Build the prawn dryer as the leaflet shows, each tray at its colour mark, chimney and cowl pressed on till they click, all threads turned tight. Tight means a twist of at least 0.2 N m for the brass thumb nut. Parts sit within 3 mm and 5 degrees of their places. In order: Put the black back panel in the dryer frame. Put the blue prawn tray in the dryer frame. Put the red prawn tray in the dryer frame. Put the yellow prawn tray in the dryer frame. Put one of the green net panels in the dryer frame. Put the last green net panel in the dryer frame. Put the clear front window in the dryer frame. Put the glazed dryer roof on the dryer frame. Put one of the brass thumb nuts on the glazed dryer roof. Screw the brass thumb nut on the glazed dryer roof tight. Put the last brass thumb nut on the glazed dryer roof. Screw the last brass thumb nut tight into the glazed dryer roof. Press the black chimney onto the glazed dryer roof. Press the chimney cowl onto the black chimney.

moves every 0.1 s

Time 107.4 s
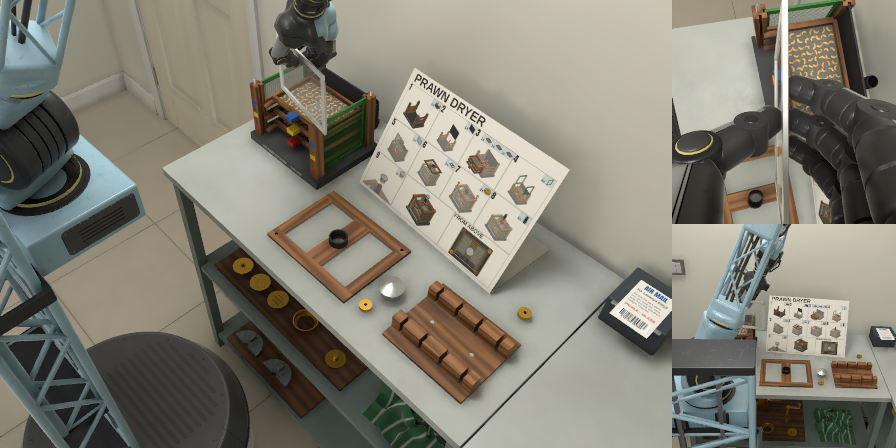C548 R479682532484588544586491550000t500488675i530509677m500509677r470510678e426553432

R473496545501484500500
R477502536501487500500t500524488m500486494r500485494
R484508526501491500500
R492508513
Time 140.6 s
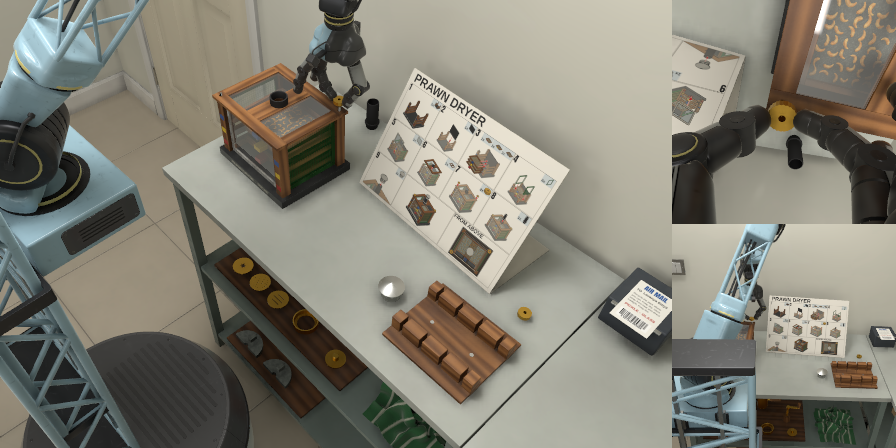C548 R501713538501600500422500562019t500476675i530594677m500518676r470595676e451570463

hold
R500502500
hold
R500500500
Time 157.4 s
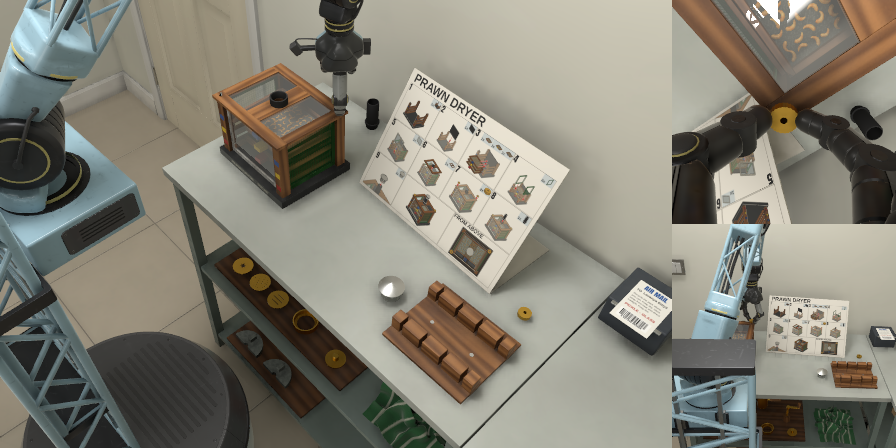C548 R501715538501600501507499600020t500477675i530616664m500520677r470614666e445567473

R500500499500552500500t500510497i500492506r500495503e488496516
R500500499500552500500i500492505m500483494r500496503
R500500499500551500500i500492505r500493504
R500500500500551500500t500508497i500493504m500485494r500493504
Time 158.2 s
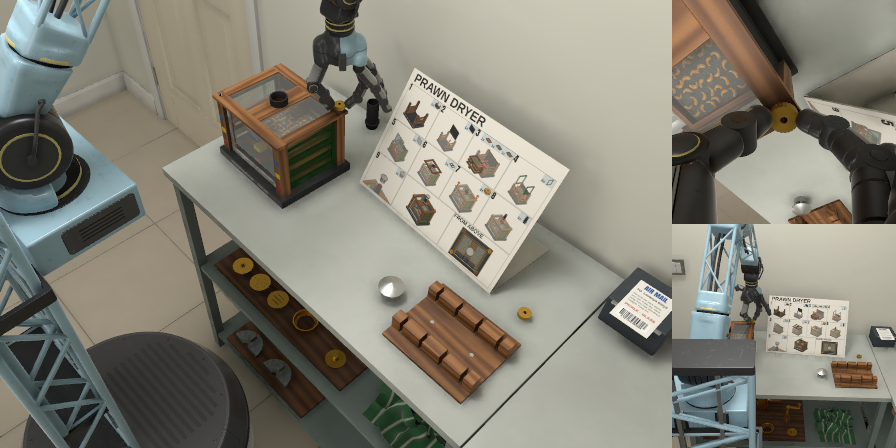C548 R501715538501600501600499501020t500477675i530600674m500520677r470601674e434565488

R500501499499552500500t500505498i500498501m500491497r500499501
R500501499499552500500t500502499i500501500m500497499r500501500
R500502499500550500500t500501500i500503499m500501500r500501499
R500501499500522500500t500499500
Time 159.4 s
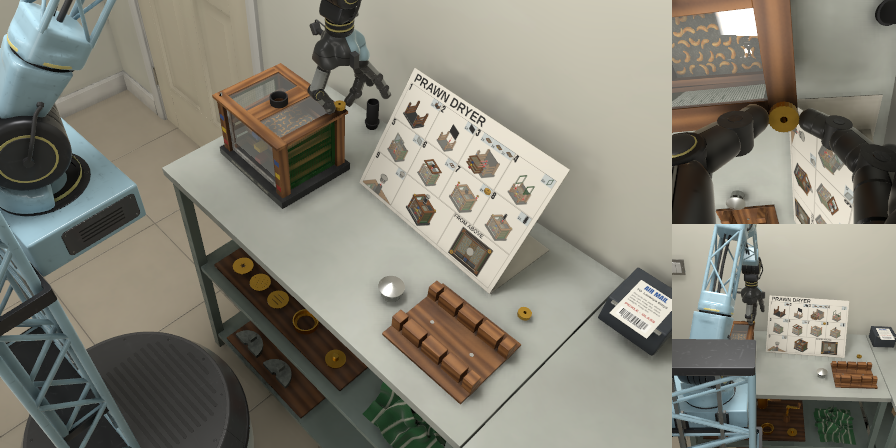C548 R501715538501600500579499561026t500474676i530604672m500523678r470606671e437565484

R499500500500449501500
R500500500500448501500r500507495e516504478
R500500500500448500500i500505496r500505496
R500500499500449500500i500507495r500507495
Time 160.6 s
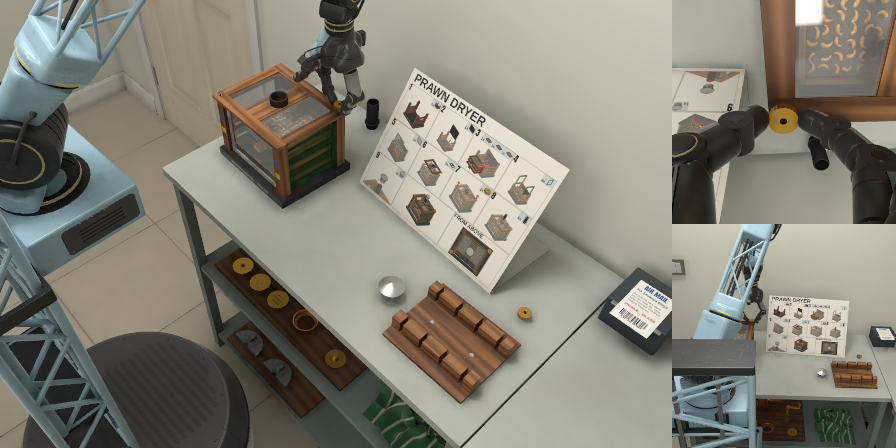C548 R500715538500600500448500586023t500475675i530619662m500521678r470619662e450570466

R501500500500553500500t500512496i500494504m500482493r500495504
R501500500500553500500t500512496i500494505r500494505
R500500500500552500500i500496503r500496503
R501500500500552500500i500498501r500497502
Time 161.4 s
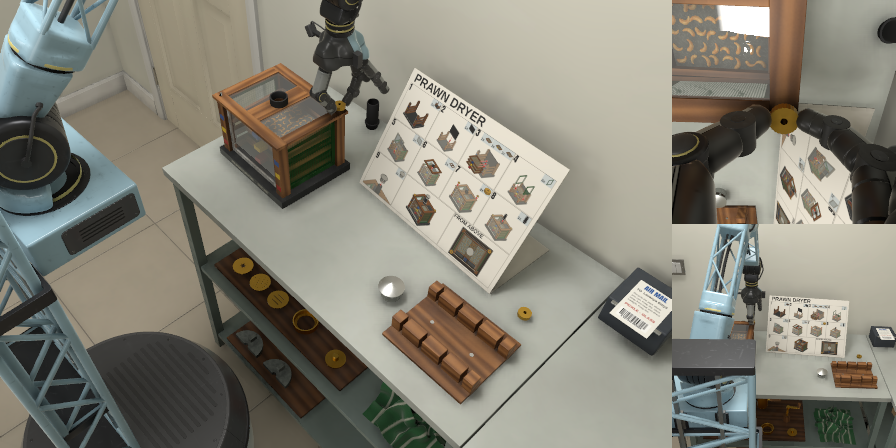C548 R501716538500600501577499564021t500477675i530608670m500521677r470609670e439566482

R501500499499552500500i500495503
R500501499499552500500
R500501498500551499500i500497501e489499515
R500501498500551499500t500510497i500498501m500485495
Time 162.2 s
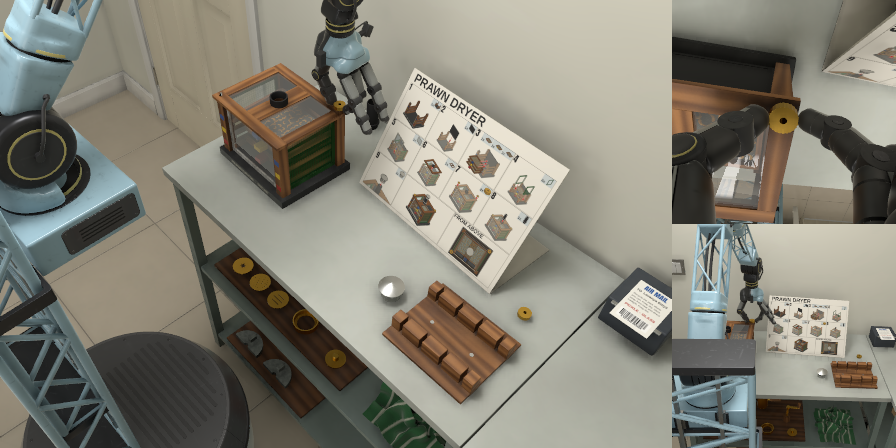C548 R501716538501600500571500430025t500475675i530603673m500523678r470607671e429566496

R500501499500505500500
hold
hold
R500500500500479500500
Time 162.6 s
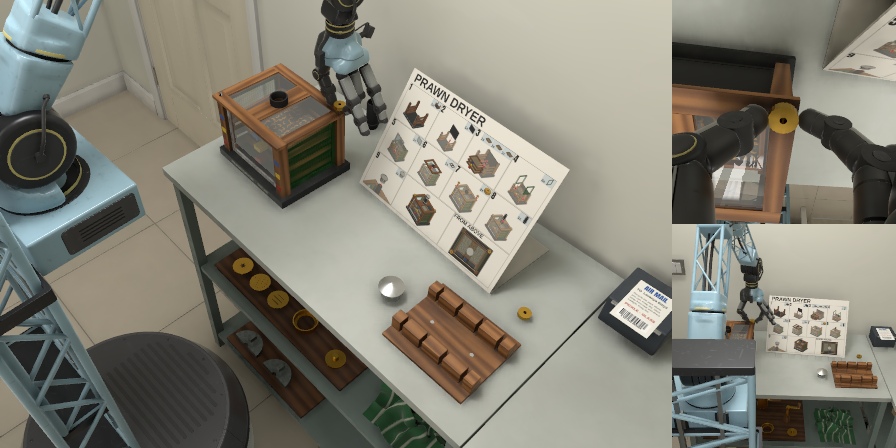C548 R501716538500600500570500429025t500474675i530603673m500523678r470607671e429566497

R500500500500459500500
R501500500500449500500
R500499500500448500500t500501499
R500499500500448500500
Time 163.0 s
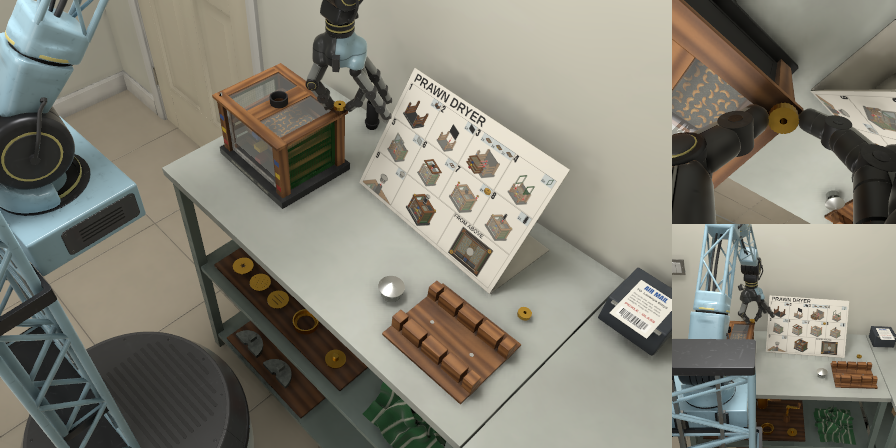C548 R501716538501600500600499496025t500474675i530603673m500523678r470607671e433565491

R500499500500448500500
R500500500501448500500
R499500500501448500500e515502478
R499500499500449500500
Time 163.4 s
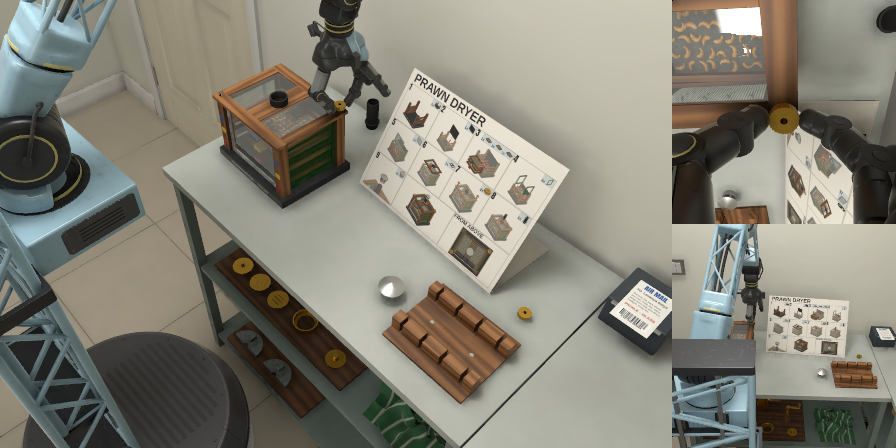C548 R501716538501600501576499565025t500475675i530603673m500523678r470607671e438565483

R500500499500449500500
R500500501500448501500
R500500500500448501500
R500500499500449500500
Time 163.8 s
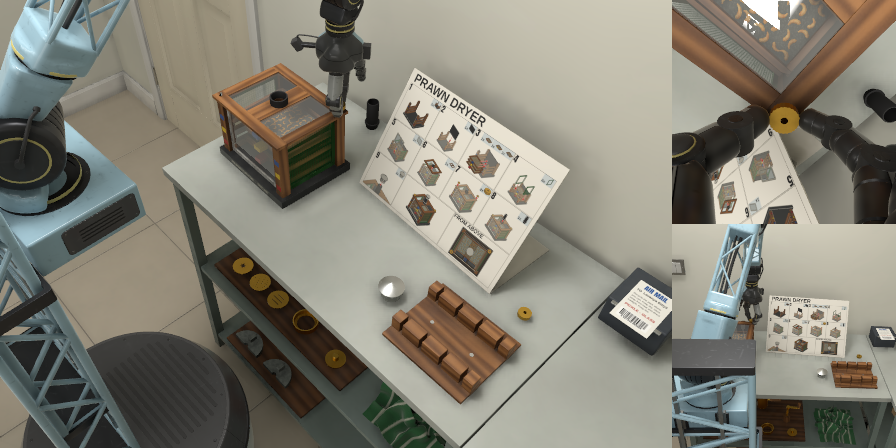C548 R501716538500600501511499599025t500475675i530603673m500523678r470607671e444567475

R499500500500449500500
R499500500500448500500t500498501i500506497m500501500r500504497
R500500500500448500500i500521485m500499500r500518486e516508478
R500500499500449500500t500503500i500516488m500492498r500514489
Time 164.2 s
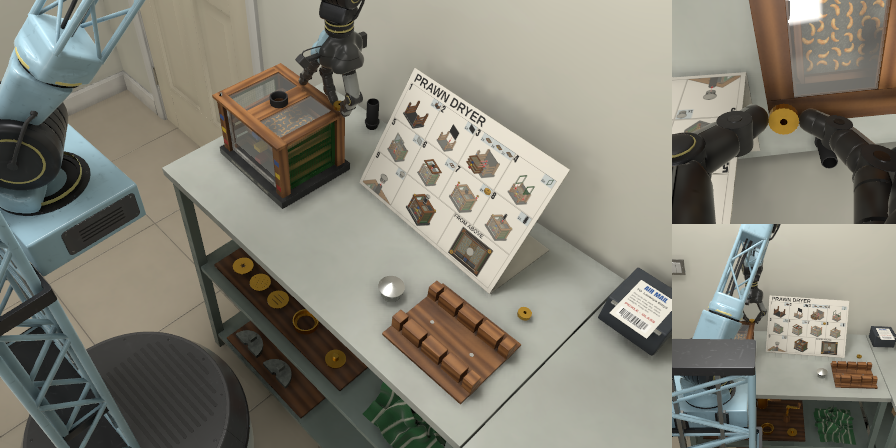C548 R501716538500600500448500585026t500474675i530611668m500523678r470611668e450570467

R500500499500468500500t500509498i500508494m500485495r500505496
R500500500500507500500t500511496i500496503m500481493r500495504
R500500500500539500500i500492506r500492506
R500500500500551500500t500510497i500492506m500482494r500492506
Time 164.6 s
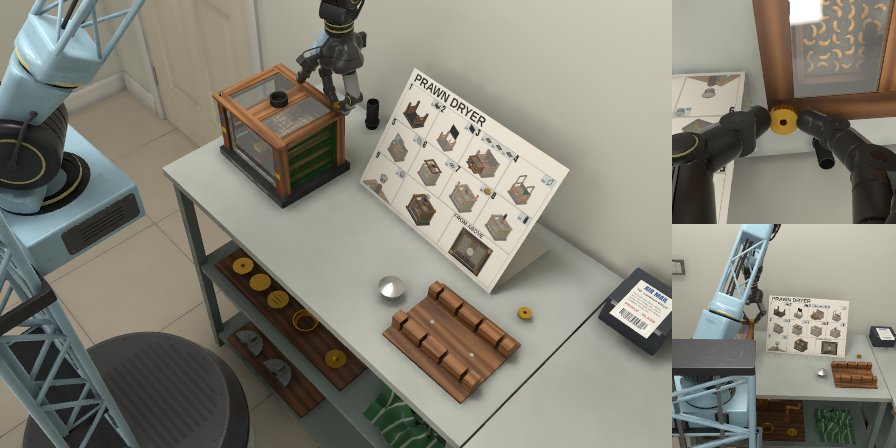C548 R500716538500600501453500588021t500477675i530614666m500521677r470614666e450570467

R501500500500552500500i500492506r500492505
R501500500500552500500i500492505r500492505
R501500500500552500500i500494504m500482493r500492505
R501500499500552500500i500498501r500492505
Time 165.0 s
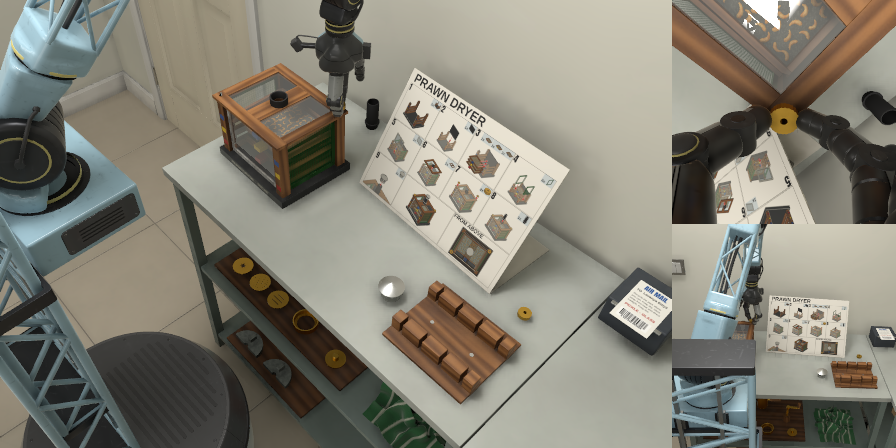C548 R501716538500600501527499596020t500477675i530606671m500520677r470605672e444567475

R500500499500552500500i500497502m500483494
R500500499500552500500
R500500499499552500500e488498517
R500500499499552500500
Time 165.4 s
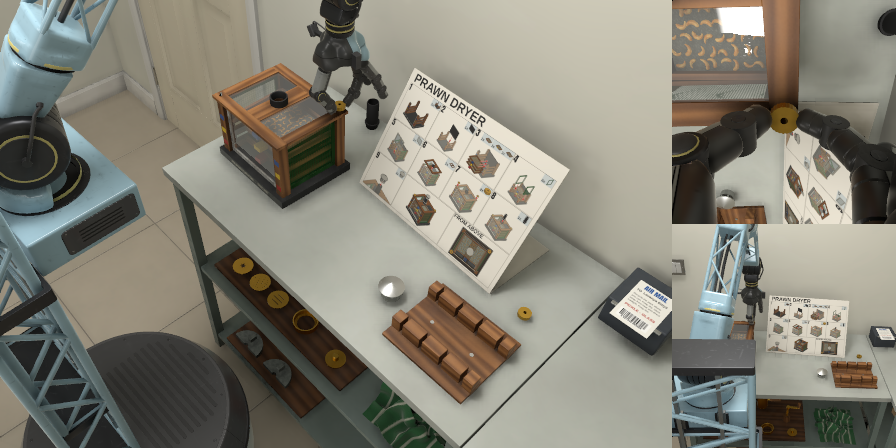C548 R501716538500600501580499560020t500477675i530604673m500521677r470600674e439566482

R500500499500551500500t500508497m500484494
R500500500500551500500i500501499m500485495
R500500499500552500500
R500501499499552500500t500506498m500489496
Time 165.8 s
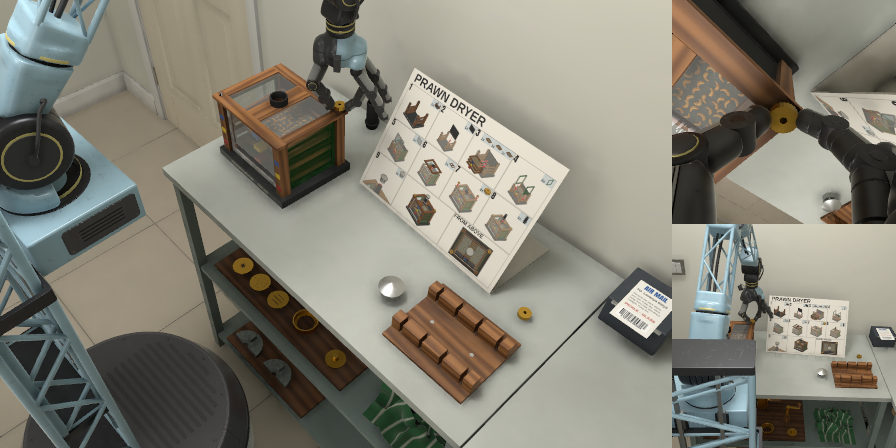C548 R501716538500600501599500489020t500477675i530603673m500520677r470600675e433565490

R500501500499551500500t500502499i500500501m500497499
R500501500500549500500t500501500m500501500
R500500500500518499500t500499500m500501500
R500500500500478499500m500501500
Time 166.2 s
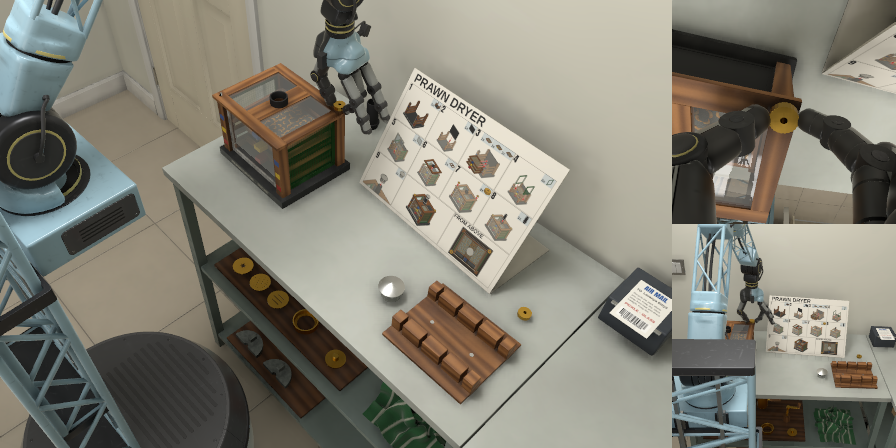C548 R501716538501600500581500441023t500475675i530603673m500522678r470600675e429566496

R501500500500453500500t500499500m500501500
R500500499500448500500
R500499500500448500500e515499479
R500499500500448500500
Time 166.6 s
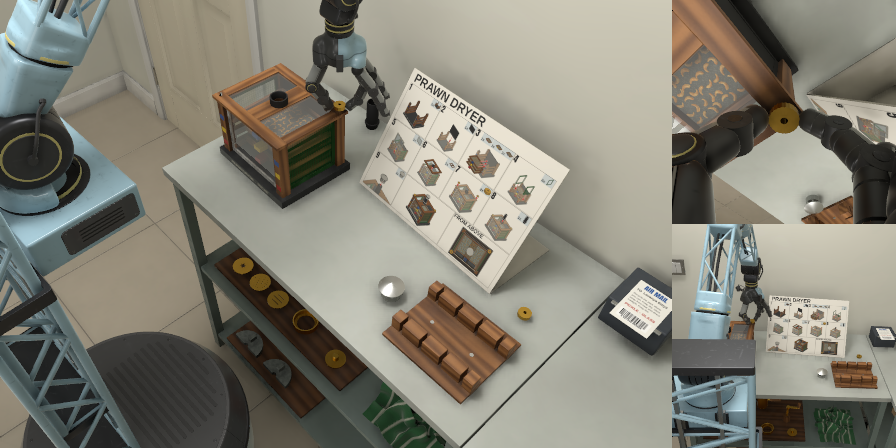C548 R501716538501600500599499511025t500474675i530603673m500523678r470600675e434565489

R500500500500448500500t500501500
R499500500500448500500i500505497m500501500r500506497
R499499500500448500500
R500500499500449501500
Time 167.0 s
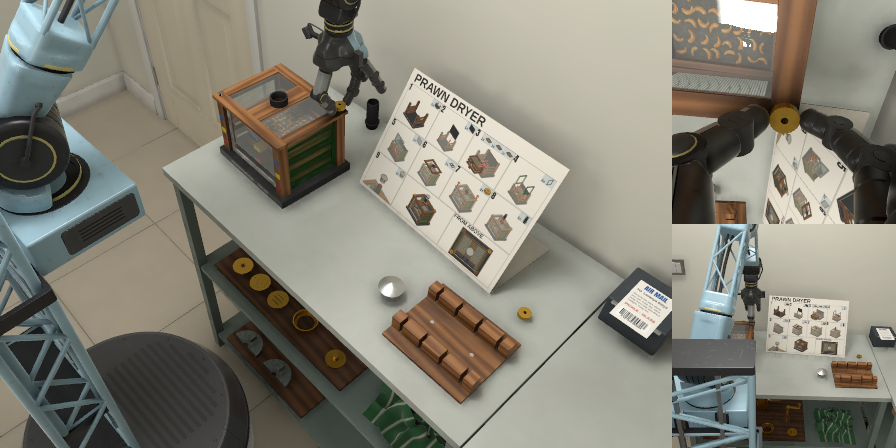C548 R501716538501600500565499576026t500475675i530607671m500524678r470606672e439566481

R500500500500449501500i500503498r500502498
R500500500500449500500t500499500i500504497r500504497
R500500500500448500500i500504497
R500500499500448500500
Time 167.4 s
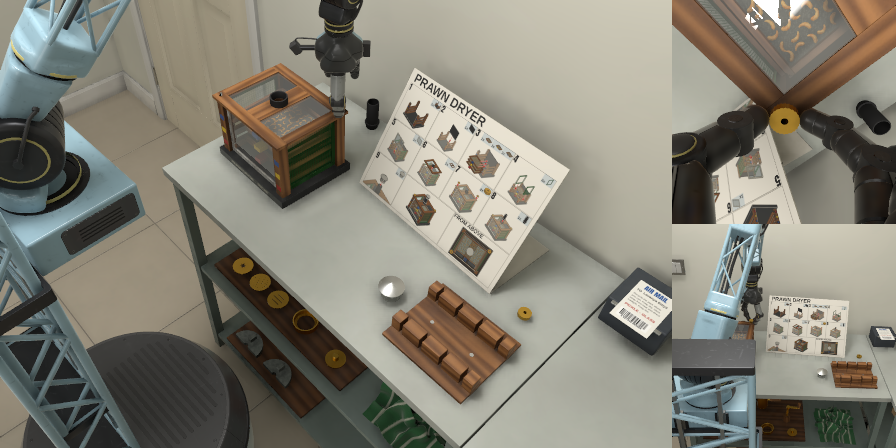C548 R501716538501600500496500600026t500474675i530611668m500524678r470609669e445567474

R500500500500448500500i500505496r500506496e516508478
R500500500500449500500t500502500i500513489m500498500r500515488
R500501500500449500500i500512490m500497499
R500500500500461500500t500506498i500504497m500490497r500505496
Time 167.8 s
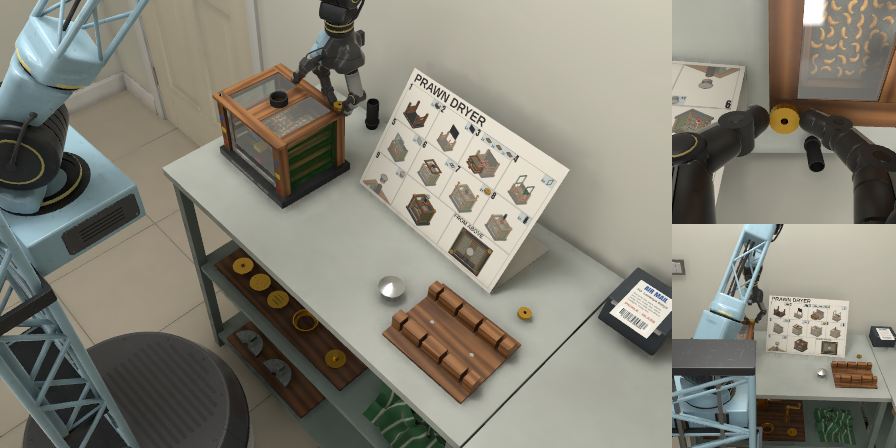C548 R501716538501600500436500577025t500475675i530621660m500523678r470620661e451570465

R500500500500498501500t500510497i500493506m500483494r500494505
R500500500500534501500t500511496i500492506m500483494r500492506
R500500500500551500500i500492506m500483494r500492506
R500500500500553499500t500510497i500492506r500492506
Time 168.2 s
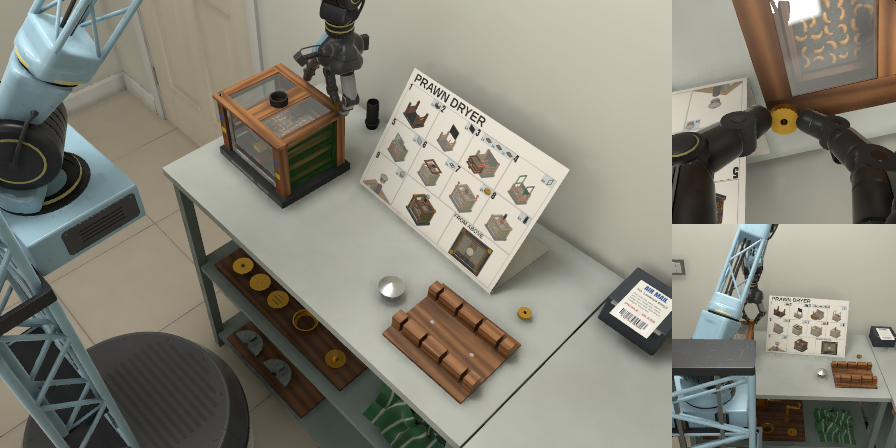C548 R501716538500600501468500595020t500477675i530614666m500520677r470614666e449569468

R500499500500552500500i500492505r500492505
R500500500500552500500i500492505m500483494r500492505
R501500499500552500500i500493504r500493504
R500500499500551500500i500492504r500492504
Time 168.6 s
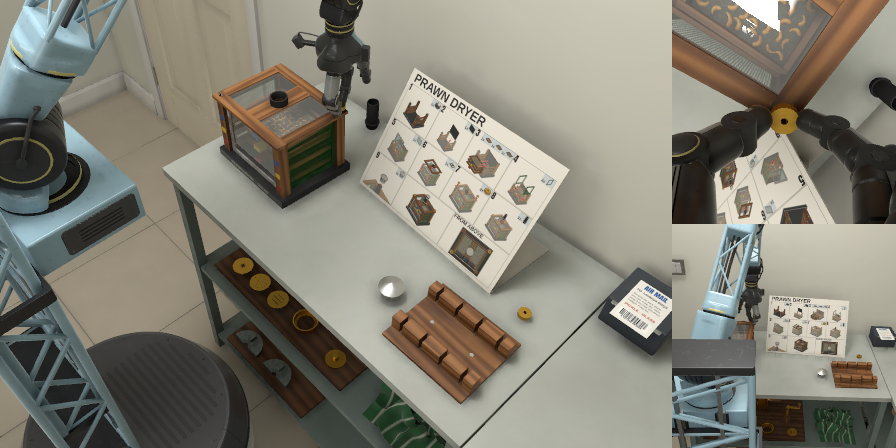C548 R501716538500600501541499591020t500478675i530605672m500521677r470605671e443567477

R500500499500551500500
R500500499500552500500i500494503m500484494r500494503e489497517
R500500499499552500500t500509497i500494503r500494503
R501500499499552500500
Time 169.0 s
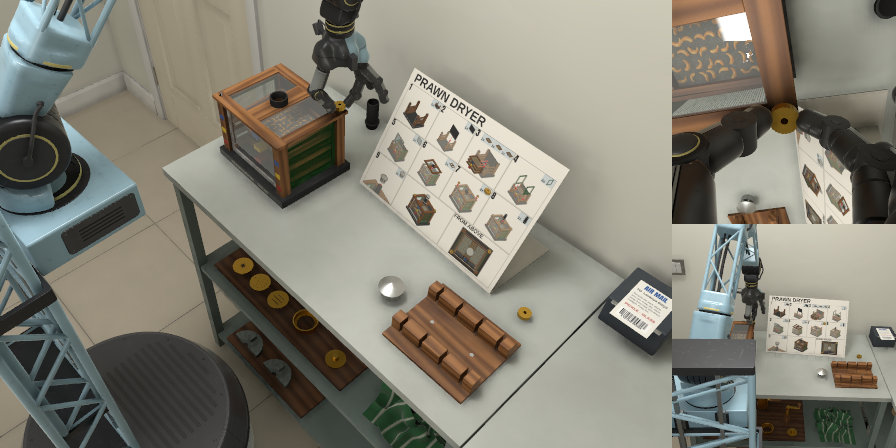C548 R501716538500600500592500539020t500478675i530597675m500521677r470597675e438565484

R500500499500551500500
R500500499500551500500
R500500499500552500500t500508498m500487496
R500501499499552500500t500503499m500494498
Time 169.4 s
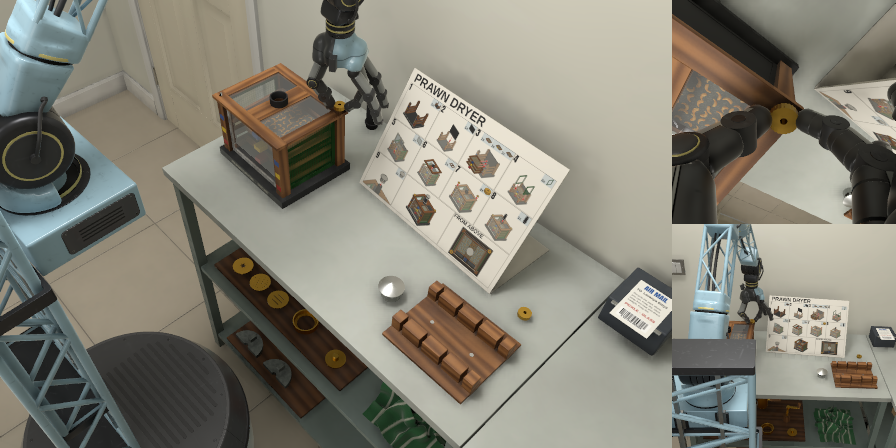C548 R501716538500600501594500465020t500477675i530595676m500520677r470595676e432565492

R500501499499551500500t500500499i500501500m500501500r500501500
R500501499500538500500t500500499
R500501499500519499500t500499500m500501500
Ri500499500
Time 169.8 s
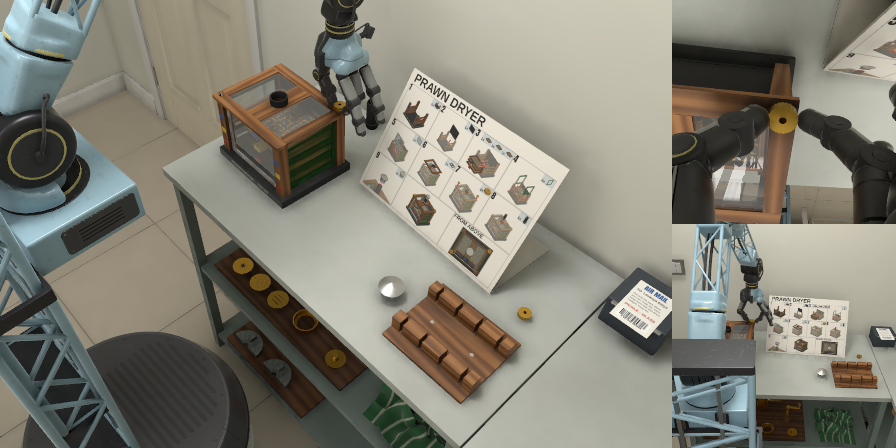C548 R501716538501600501569500428024t500475675i530596676m500522677r470596676e428566497

R500500500i500499500r500499500
hold
R500500500500486500500
R500500500500466500500e511500485
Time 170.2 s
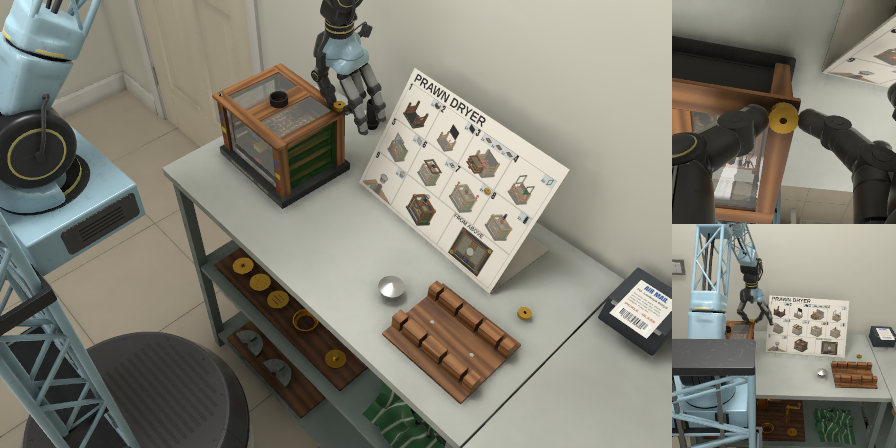C548 R501716538501600501579499438024t500475675i530595676m500522677r470595676e429566497

R500500500500453500500t500502499
R500500499500449500500
R500500500500448500500
R500499500500448500500
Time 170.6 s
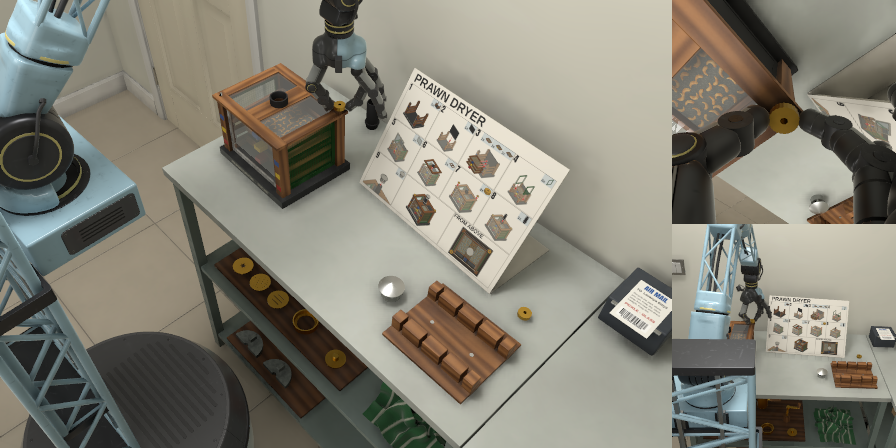C548 R501716538501600501600499507024t500475675i530595676m500523677r470595676e434565489

R500499500500448500500
R500499500500448500500
R500500500500448501500
R500500500500449501500
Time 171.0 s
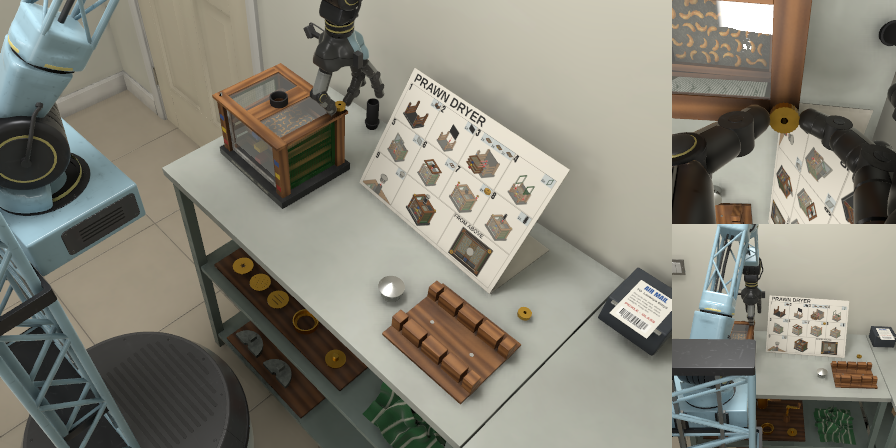C548 R501716538501600501574499567025t500475675i530595676m500523677r470595676e439566482

R500500500500449500500
R500500500500448500500e515504479
R500500500500448500500
R501500499500449500500t500501500
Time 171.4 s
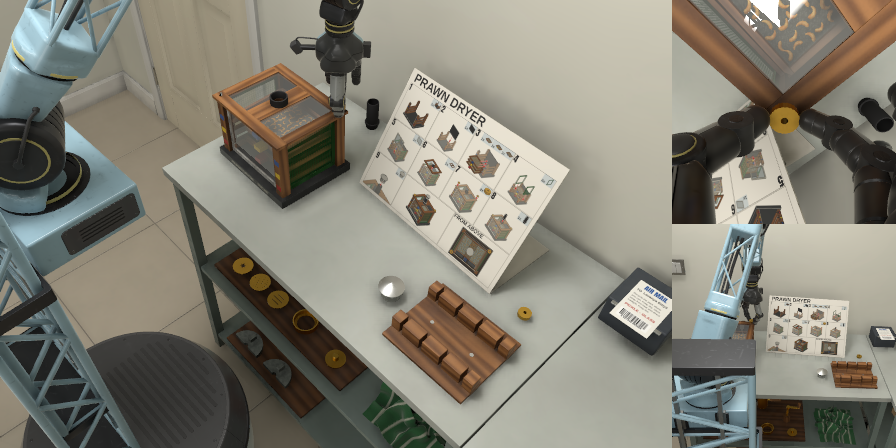C548 R501716538501600500500500600024t500475675i530595676m500523677r470595676e445567474

R500500500500449500500
R499500500500448500500i500529481m500497499r500529481
R499501500500448500500t500505499i500524485m500490497r500524485
R500500499500455500500t500509497i500512493m500483494r500512493
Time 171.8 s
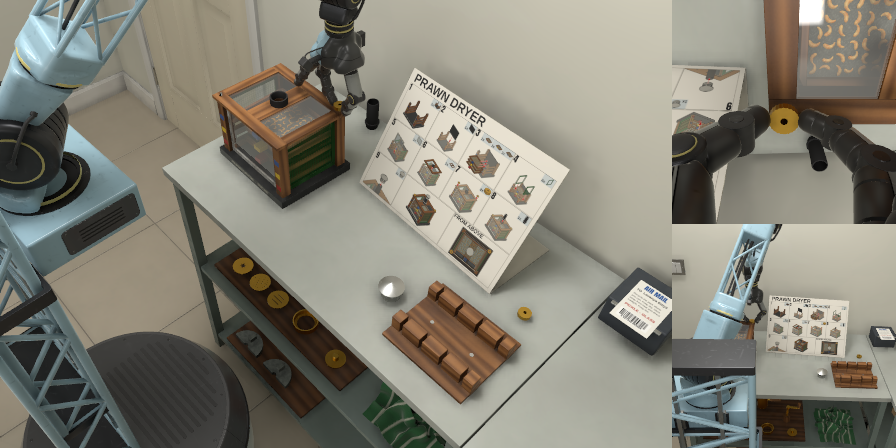C548 R501716538501600500432500573023t500476675i530617663m500522677r470617663e451570466

R500500500500490500500t500510497i500492505m500483494r500492505
R500500500500528500500t500510497i500492505m500483494r500492505
R500500500500549500500t500510497i500492505m500483494r500492505e488494516
R500500500500553500500i500492505m500483494r500492505
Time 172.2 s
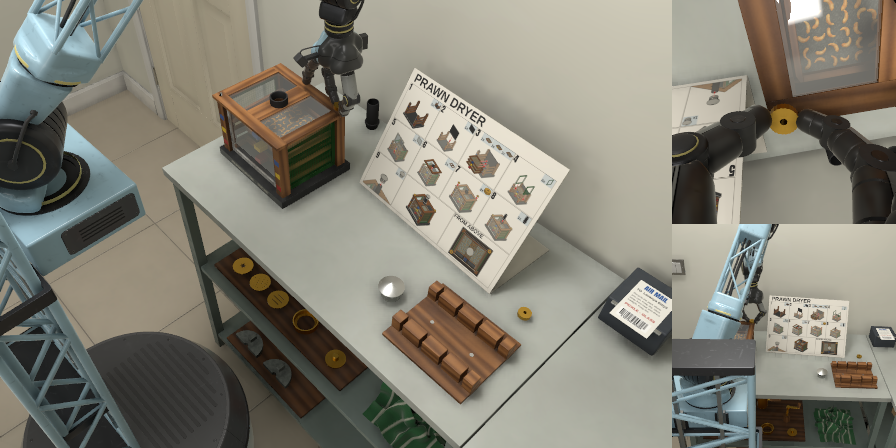C548 R501716538501600500463500593020t500477675i530607669m500521677r470607669e449569468

R500500500500553500500i500492505r500492505
R500500500500552500500i500492504r500492505
R500500500500552500500i500493504r500492504
R501500499500552500500
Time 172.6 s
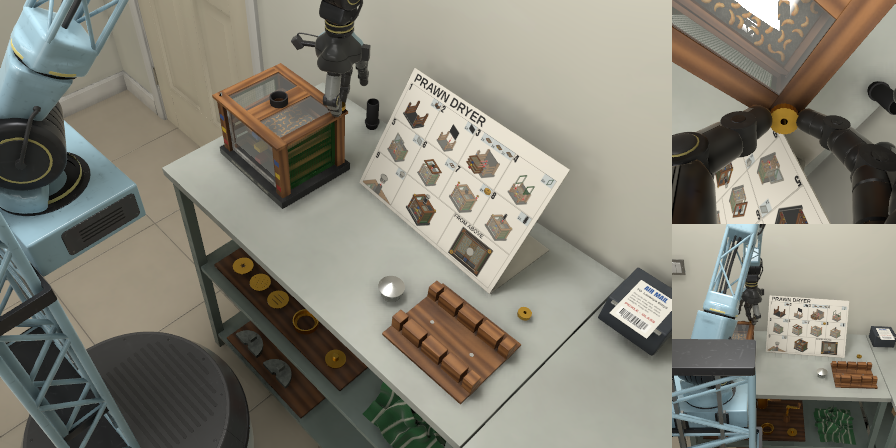C548 R501716538500600501538499593020t500477675i530598675m500521677r470598675e443567476

R501500499500552500500i500496502
R500500499500552500500
R500500499500551500500
R500500499500551500500
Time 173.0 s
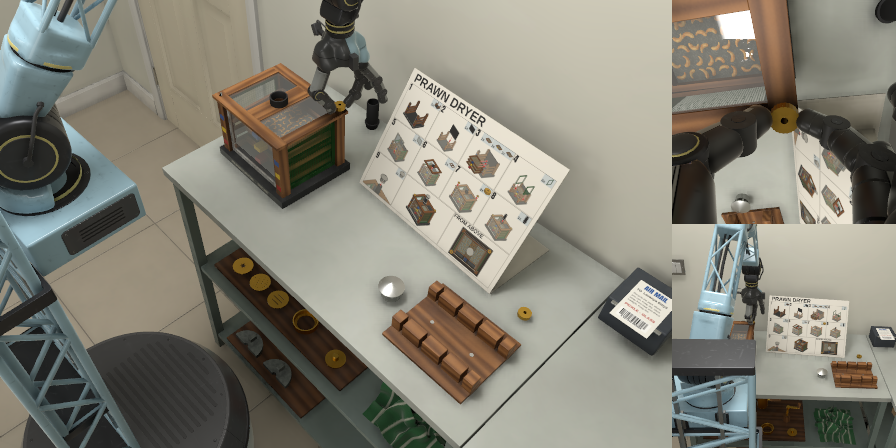C548 R501716538500600501590499543020t500477675i530595676m500521677r470596676e438566484

R500500500500552500500
R500500499499552500500
R500500499499551500500r500499500
R500501499500551500500t500505499m500492498e490500516
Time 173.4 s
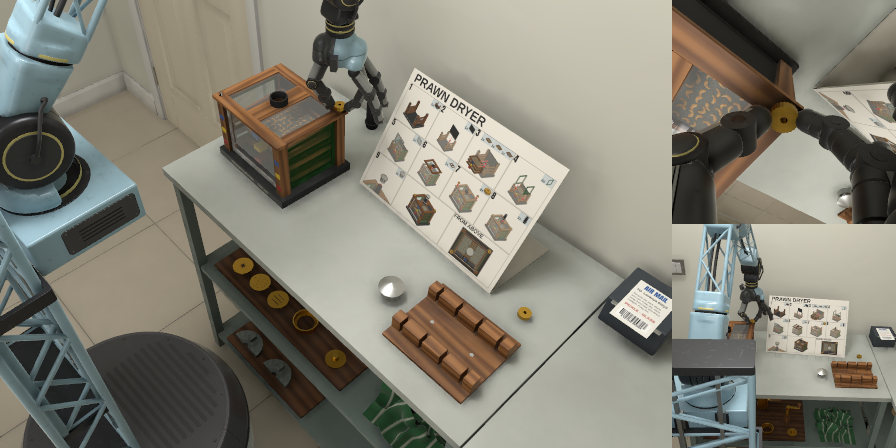C548 R501716538500600500595500469020t500477675i530595676m500520677r470595676e432565492

R500501500500552500500t500501500m500501500r500501500
R500501499500533500500t500499500r500501500
R500501500499494499500m500501500
R501500500500461499500m500501500
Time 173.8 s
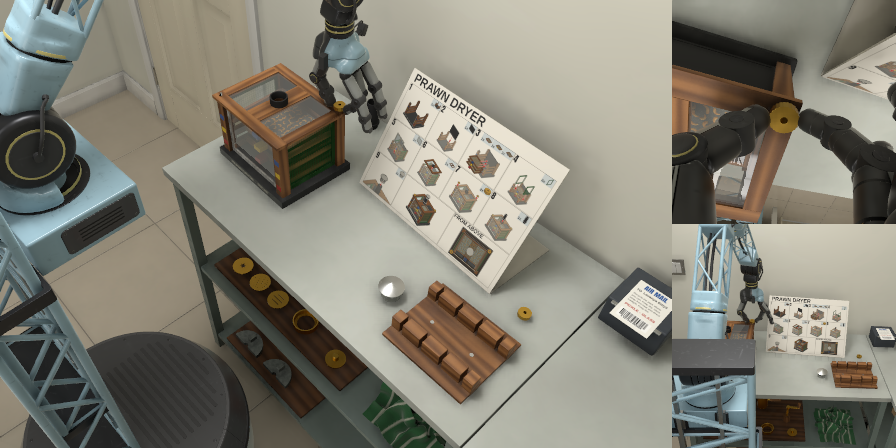C548 R501716538501600500586499449023t500476675i530595676m500522677r470596676e430565495

R501500500500448500500
R500500500500447500500
R500499500500448500500t500501499
R500499499500448500500m500499500
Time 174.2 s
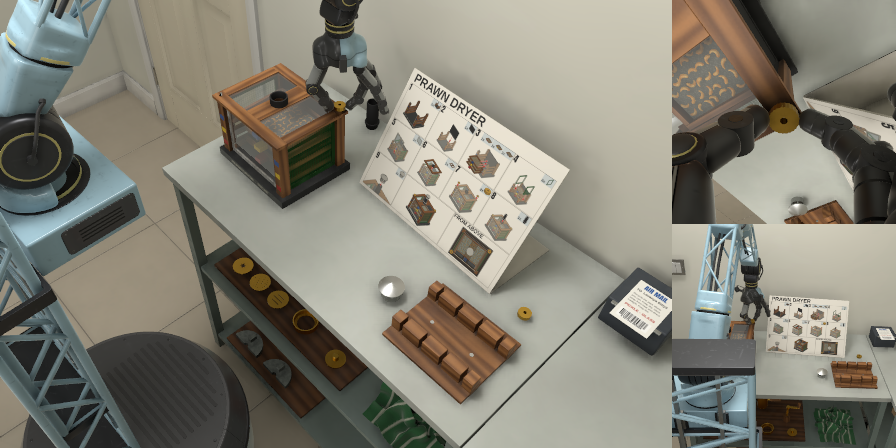C548 R501716538501600500598499522025t500475675i530595676m500523677r470596676e435565488

R500499500500448500500t500501499e515502478
R500500500500448500500
R500500500500448500500
R499500500500448500500
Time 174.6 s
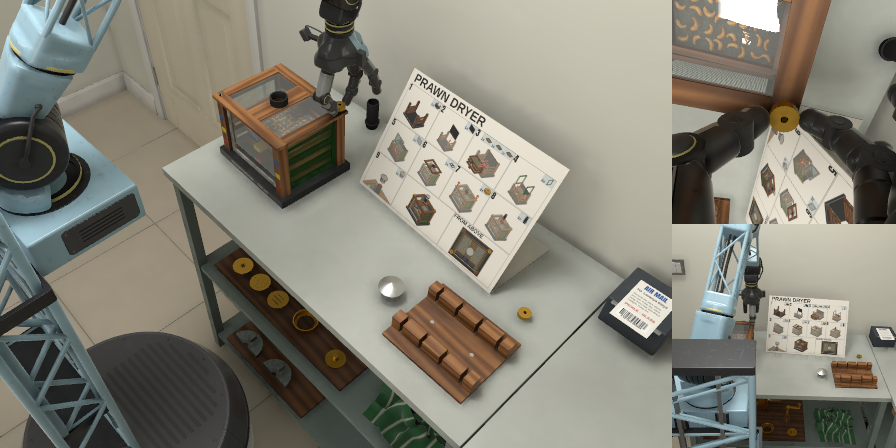C548 R501716538501600500556499583024t500475674i530595676m500523678r470596676e440566480

R499500500500448501500t500501500m500499499
R500500500500449501500
R501500499500449500500
R500500500500449500500
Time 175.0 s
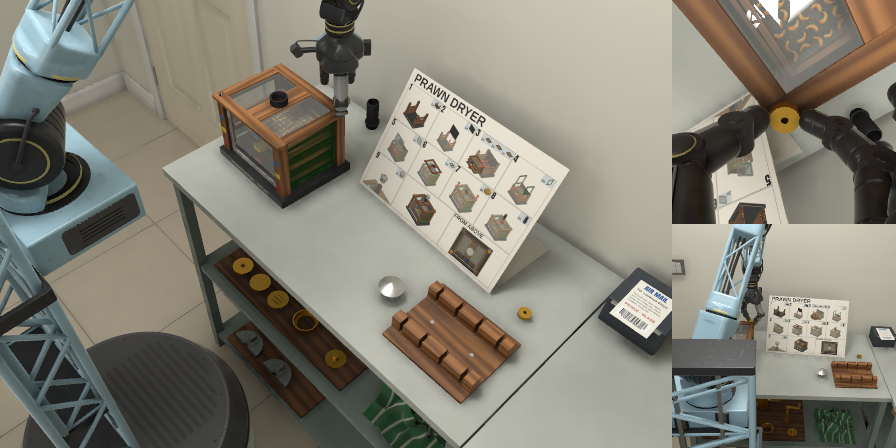C548 R501716538501600500485500599024t500476675i530595676m500523677r470596676e446568472

R499500500500448500500t500499501i500530481m500499500r500529481
R500501500500448500500t500503499i500526484m500492498r500524485
R500500500500451500500t500508498i500513492m500485496r500512492
R500500500500482500500t500511496i500495504m500483494r500496503e507504490
